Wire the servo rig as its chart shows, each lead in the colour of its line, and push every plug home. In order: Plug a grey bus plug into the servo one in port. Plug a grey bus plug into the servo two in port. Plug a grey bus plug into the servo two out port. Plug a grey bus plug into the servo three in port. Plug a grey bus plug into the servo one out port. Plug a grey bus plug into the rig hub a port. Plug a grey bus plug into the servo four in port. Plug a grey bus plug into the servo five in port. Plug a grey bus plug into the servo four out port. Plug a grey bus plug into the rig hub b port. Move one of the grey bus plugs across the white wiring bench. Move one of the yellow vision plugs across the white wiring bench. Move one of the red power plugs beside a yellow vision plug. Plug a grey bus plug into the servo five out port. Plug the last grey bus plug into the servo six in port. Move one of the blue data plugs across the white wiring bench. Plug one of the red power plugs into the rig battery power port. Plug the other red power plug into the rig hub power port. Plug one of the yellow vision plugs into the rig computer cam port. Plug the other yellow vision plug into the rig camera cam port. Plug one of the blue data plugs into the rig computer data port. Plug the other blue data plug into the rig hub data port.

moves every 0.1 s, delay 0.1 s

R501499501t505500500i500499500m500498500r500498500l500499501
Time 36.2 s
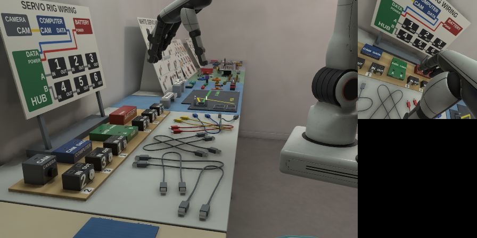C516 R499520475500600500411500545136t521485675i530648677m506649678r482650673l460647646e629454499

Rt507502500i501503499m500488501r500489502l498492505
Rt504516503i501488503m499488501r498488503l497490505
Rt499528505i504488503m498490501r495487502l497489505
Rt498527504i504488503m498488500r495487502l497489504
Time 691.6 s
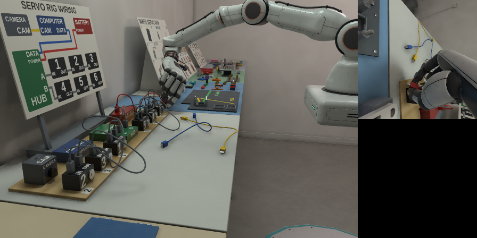C516 R484574568456585470556500417000t531559674i531590678m508553598r486552585l470552579e573484562

R496502496505500493500
R495503495504500493500
R495502496504500494500
R497501497503501496500
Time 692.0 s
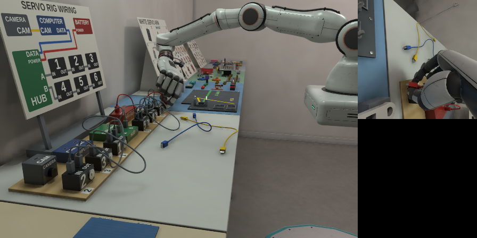C516 R483575568465591476557499418000t532559674i531590678m508553598r486552585l470552579e570491559

hold
R500500498500500500500
hold
hold
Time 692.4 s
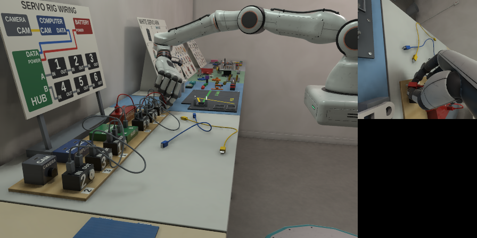C516 R483575568467591477556499417000t532559674i531590678m508553598r486552585l470552579e570492559

hold
R505493502500501501500
R509484504500503501500
R508470504500509500500
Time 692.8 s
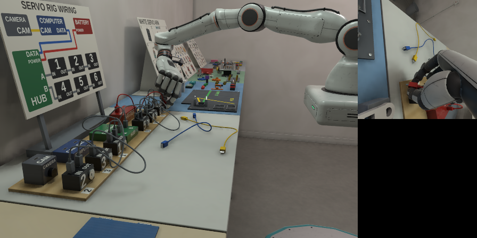C516 R484573568465591477554500416000t532559674i531590678m508553598r486552585l470552579e571486559

R506460502499514500500
R504451501499516501500
R504449499500517502500
R502455497500515502500
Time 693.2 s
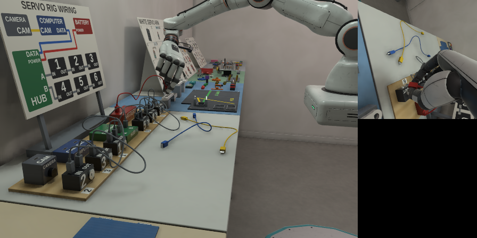C516 R485553570460590486533500406000t532559674i531590678m508553598r486552585l470552579e580463557

R500465494500512502500
R493479486500509502500
R486488475500508501500
R480495464499507501500
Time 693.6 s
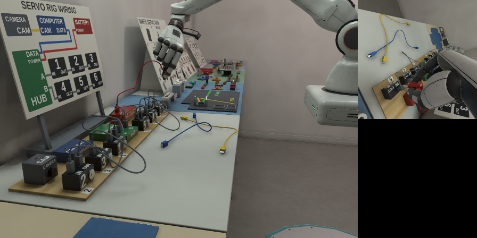C516 R482543564456590493517501402000t532559674i531590678m508553598r486552585l470552579e586452551

R475497456499507502500
R474499453500507502500
R473498452500507503500
R473498452500507504500
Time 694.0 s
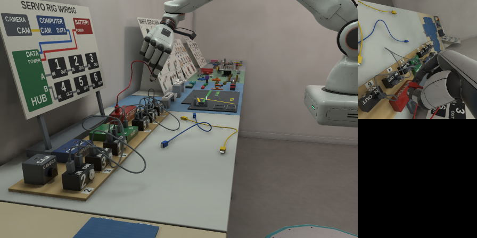C516 R470543544454589498506501400000t532559674i531590678m508553598r486552585l470552579e584449542

R474498453500507504500
R473498452500507504500
R474499453500506504500
R473499452500506505500
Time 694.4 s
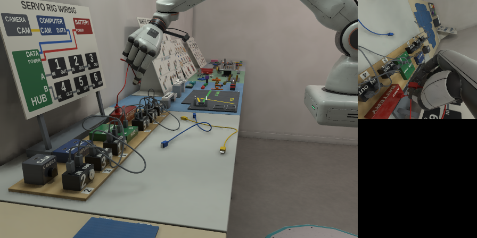C516 R458542524451587503495501400000t532559674i531590678m508553598r486552585l470552579e581448532

R473498453500507506500
R474498454500507506500
R476499456500506506500
R480502463499505506500
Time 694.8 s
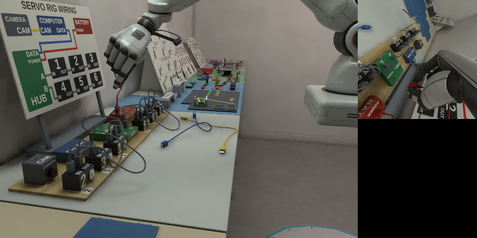C516 R446542504446584509485501401000t532559674i531590678m508553598r486552585l470552579e579449523

R485507473499503505500
R492519486499502503500
R497531493
R500542498
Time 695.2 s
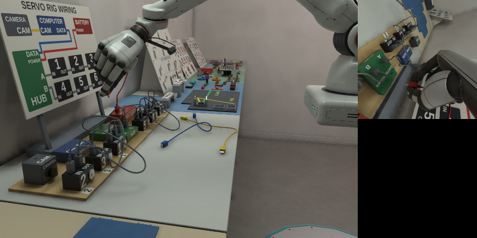C516 R442551495444582511481500402000t532559674i531590678m508553598r486552585l470552579e575454519

R500544500
R501537501
R501525501
R502511501
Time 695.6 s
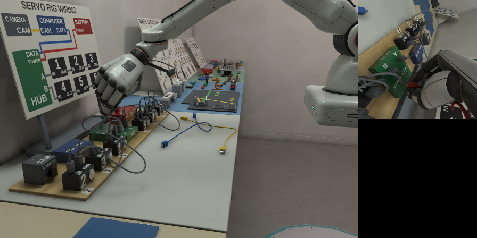C516 R441566495443582510481499402000t532559674i531590678m508553598r486552585l470552579e571460519

hold
hold
hold
hold
R501500501500496504500
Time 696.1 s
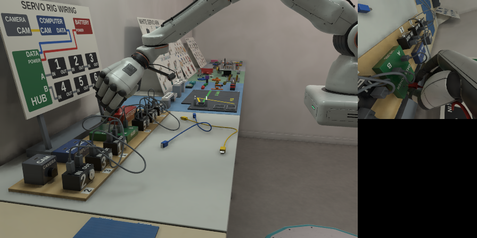C516 R442568495443581510481499402000t532559674i531590678m508553598r486552585l470552579e570461519

R502501502500492508500
R502502503499491509500
R501501503498491509500
R502502502499491508500
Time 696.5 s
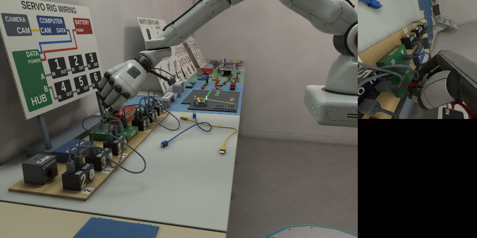C516 R441568495432573501494496400000t532559674i531590678m508553598r486552585l470552579e570462522

R502502502499491508500
R501502502499491508500
R501502502499491508500
R501500502499495505500
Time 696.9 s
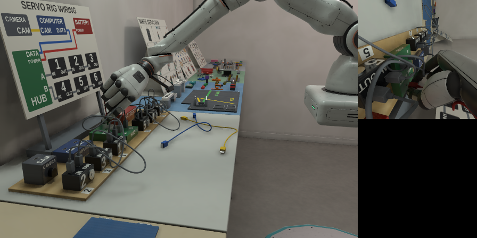C516 R441569495425566492506496400000t532559674i531590678m508553598r486552585l470552579e569465525

hold
hold
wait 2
R502500500499500500500
R502500500498500499500
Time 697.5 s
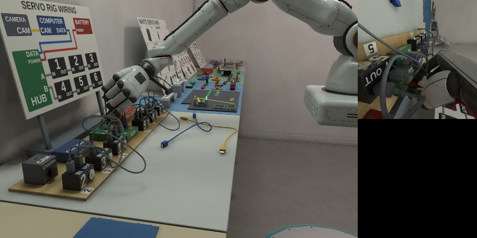C516 R441569495423563490509495401000t532559674i531590678m508553598r486552585l470552579e568466526

hold
hold
R501499500
hold
R501501500
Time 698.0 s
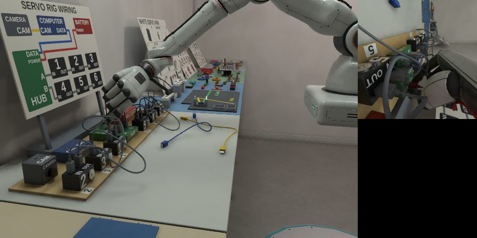C516 R441569495424564489509493401000t532559674i531590678m508553598r486552585l470552579e568467526

R501502501
R501503501
R501504500
hold
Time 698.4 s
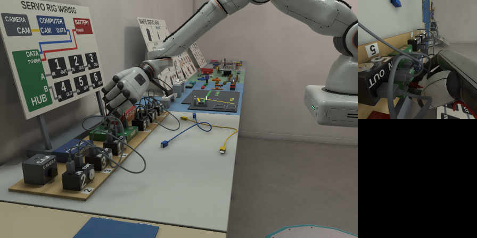C516 R441570495424564489509493401000t531559674i531590678m508553598r486552585l470552579e567468526

hold
R502501501
hold
hold
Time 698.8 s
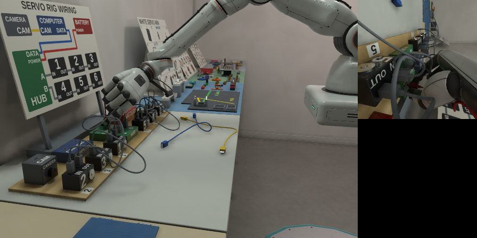C516 R441571495424564489509493401000t531559674i531590678m508553598r486552585l470552579e567468526

R502502500
R502503500
R502503501
hold
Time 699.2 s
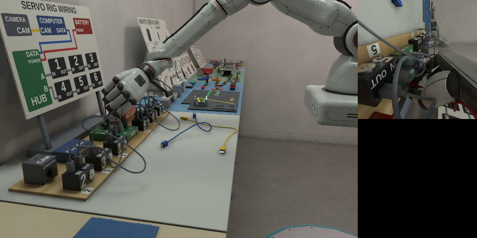C516 R441571495424564489509493401000t530559674i531590678m508553598r486552585l470552579e567468526

hold
R502501500
R502500500
hold
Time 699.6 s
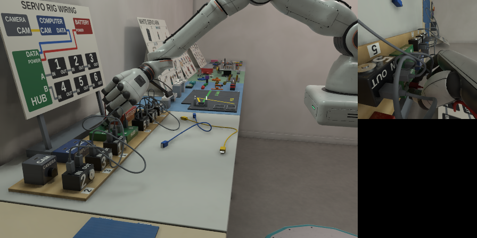C516 R441571495424564489509493401000t530559674i531590678m508553598r486552585l470552579e567468526

hold
R501500501t505493500i500503500
Rt507490500i500505500
Rt509489500i500506500
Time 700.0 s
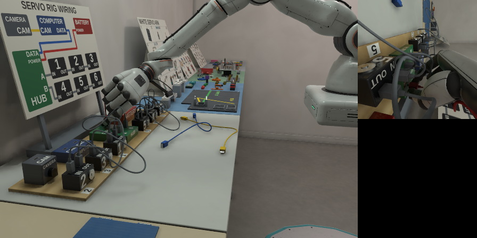C516 R441571495424564489509493401000t533556674i531591678m508553598r486552585l470552579e567468526

Rt506490500
Rt505494502i500499500
R502501501t502499503i500497500
Rt499506502i500496500
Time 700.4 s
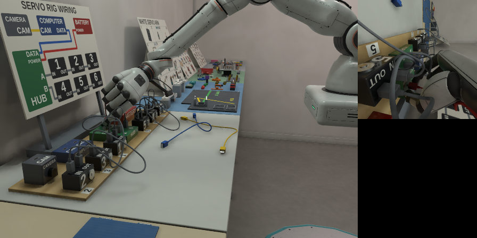C516 R441570495424564489509493401002t536550674i531594678m508553598r486552585l470552579e567468526

Rt496506502
Rt495510500
Rt497509498
R501499500t499504497
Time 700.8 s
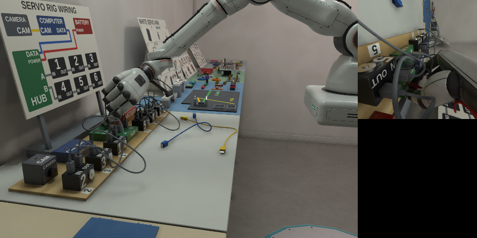C516 R441571495424564489509493401000t531558676i531592678m508553598r486552585l470552579e567468526

Rt502493499i500498500
Rt505494499i500497500
Rt505494498i500496499
Rt499484502i500500499
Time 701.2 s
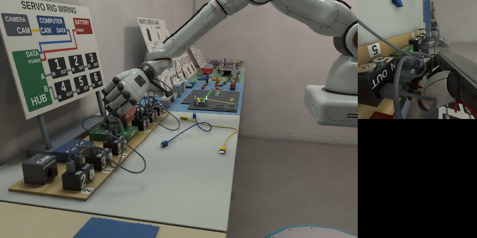C516 R441571495424564489509493401000t533554675i531591679m508553598r486552585l470552579e567468526

Rt496478504i500504500
Rt496477504i500507500
Rt496493502i500504500
Rt499507500i499501500
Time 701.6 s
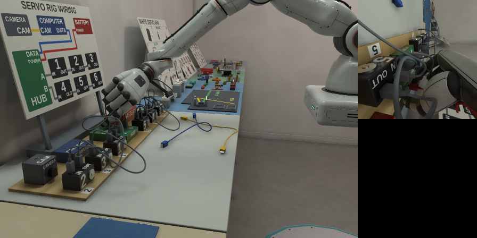C516 R441571495424564489509493401022t530531678i531595678m508553598r486552585l470552579e567468526

Rt500512499
Rt501510499
hold
hold
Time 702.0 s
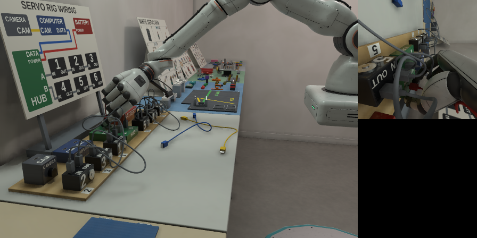C516 R441571495424564489509493401010t529542677i530595678m508553598r486552585l470552579e567468526

hold
R501498500
R501495500500501497500
R501491499500502493500
R500490499500505490500
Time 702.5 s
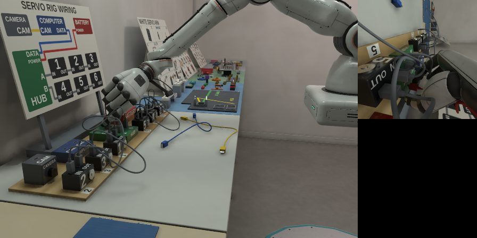C516 R441570495426567490508493401009t529543677i530595678m508553598r486552585l470552579e567467526

R501492499500507487500
R500492498500508486500
R500492498500509487500
R500493498501510489500
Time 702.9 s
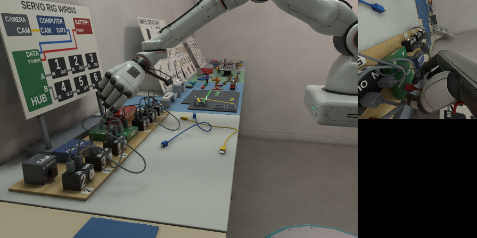C516 R441568495440580497496493400009t529543677i530595678m508553598r486552585l470552579e568466523

R501493498501509491500
R501494499500508493500
R501495500500505496500
R501497500501503498500
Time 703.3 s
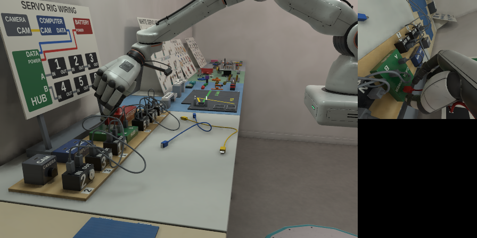C516 R442566494451587504482495402009t529543677i530595678m508553598r486552585l470552579e568465521

hold
R502499500500500500500
hold
Rt500502500i500495501
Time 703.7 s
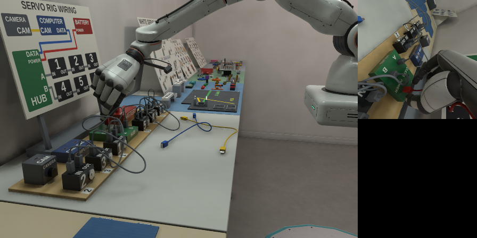C516 R442566494452588506481496402009t529543677i530595678m508553598r486552585l470552579e568464520

Ri501495501
Ri501495500
Ri500495500
Ri500495500
